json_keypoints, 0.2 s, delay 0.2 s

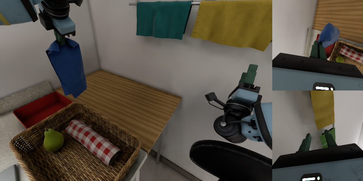R 604 -300 1205, 72 -33 61, -56 26 79, 45. L 598 382 1284, 38 50 -78, -32 -72 -62, 3. Base. Head 10 35. Camera 169 15 1392, 81 14 -57, 17 -99 0
{"right": {"points": [518.0, -261.2, 1131.3, 622.1, -308.9, 1179.6, 586.1, -292.0, 1230.6]}, "left": {"points": [551.9, 322.7, 1377.0, 594.2, 374.1, 1276.6, 601.6, 390.4, 1290.6]}, "base": [0.0, 0.0, 0.000], "head": [0.173, 0.610]}

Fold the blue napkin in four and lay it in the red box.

{"right": {"points": [517.8, -261.5, 1131.4, 622.0, -309.1, 1179.7, 585.9, -292.3, 1230.7]}, "left": {"points": [578.4, 275.6, 1370.4, 626.3, 323.9, 1271.1, 632.8, 338.3, 1283.2]}, "head": [0.172, 0.607]}
